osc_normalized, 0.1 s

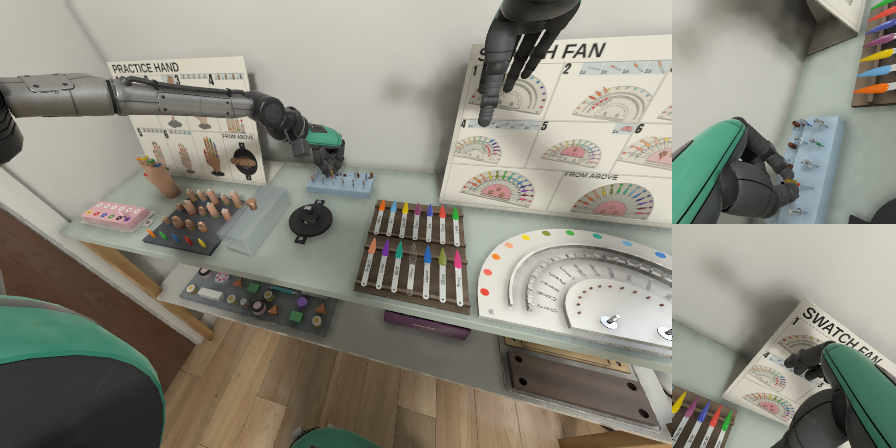R 602 4 256, 0 0 -100, 100 0 0, 96, tips 15 -12 123, 21 106 124, 4 106 125, -13 107 122, -28 104 102. L 635 287 65, 17 9 -98, -79 60 -8, 0, tips 15 -39 125, 16 -57 126, 7 -44 69, -10 -41 62, -21 -40 56. Camera 181 37 404, 61 35 -71, 40 -91 -10

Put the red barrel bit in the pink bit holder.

[0.000, 0.000, 0.000, 0.000, 0.000, 0.000, -1.00, 0.000, 0.000, 0.000, 0.000, 0.000, 0.000, 0.000, 0.000, 0.000, 0.000, 0.000, 0.000, 0.000, 0.000, 0.000, -0.017, 0.022, 0.114, 0.000, 0.000, 0.028, 1.00, 0.000, 0.000, 0.000, 0.000, 0.000, 0.000, 0.000, 0.000, 0.000, 0.000, 0.000, 0.000, 0.000, 0.000, 0.000]
